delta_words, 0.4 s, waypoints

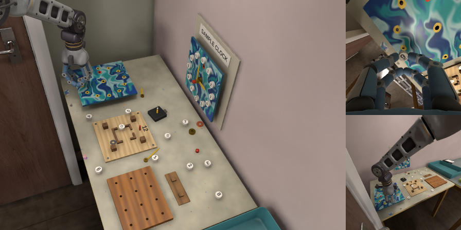R -307 843 942, -2 99 -13, 99 0 -13, 16, tips 18 -16 146, 18 17 146, -18 6 143, -18 -6 143. Base. Camera 1723, 5 73 68, 100 -7 0

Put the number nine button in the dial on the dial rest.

R down 2 away 2 tipaway 0 close 15t500512495i500482493m500495497r500505497 B500500500
